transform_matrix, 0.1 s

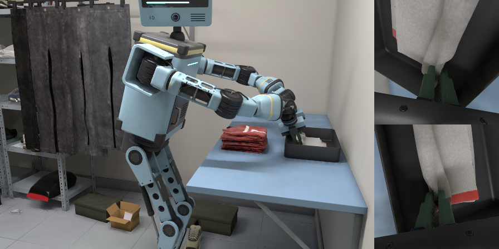R 626 76 881, 36 34 -87, 92 2 39, 8. L 626 269 882, 36 31 -88, -93 0 -38, 8. Base. Camera 579 -1554 1361, -28 93 -25, 96 29 0
right matrix: -0.151 0.922 0.358 0.626 0.940 0.022 0.339 0.076 0.305 0.388 -0.870 0.881; gripper: 0.008
left matrix: 0.117 -0.927 0.358 0.626 -0.950 0.000 0.311 0.269 -0.289 -0.376 -0.880 0.882; gripper: 0.008
base: 0.000 0.000 0.000

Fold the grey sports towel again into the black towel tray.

right matrix: -0.142 0.932 0.334 0.623 0.940 0.021 0.340 0.076 0.310 0.362 -0.879 0.876; gripper: 0.005
left matrix: 0.109 -0.937 0.333 0.623 -0.950 0.000 0.312 0.270 -0.292 -0.350 -0.890 0.877; gripper: 0.004
